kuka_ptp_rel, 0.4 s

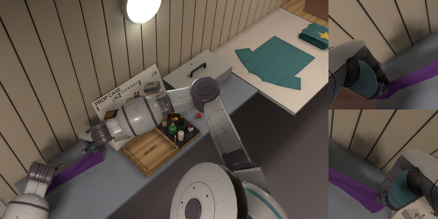R joints 128 31 -109 100 60 -64 78, 813 -29 966, -2 0 -100, 100 1 -2, 0, tips 19 45 154, 26 62 154, 6 59 154. L joints 98 48 -68 103 50 -77 53, 816 202 967, -2 -1 -100, -100 -1 2, 0, tips 15 -47 153, 27 -61 154, 6 -65 156. Torso joints 431. Base. Camera -5 272 2230, 46 -44 -77, -68 -73 0

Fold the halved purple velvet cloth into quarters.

R: PTP_REL {A1 -3.21, A2 2.04, A3 -2.54, A4 8.57, A5 -7.92, A6 -1.62, A7 8.89}
L: PTP_REL {A1 -5.70, A2 4.30, A3 -1.83, A4 8.39, A5 -5.12, A6 1.66, A7 6.00}
L: GRIP(0.1)
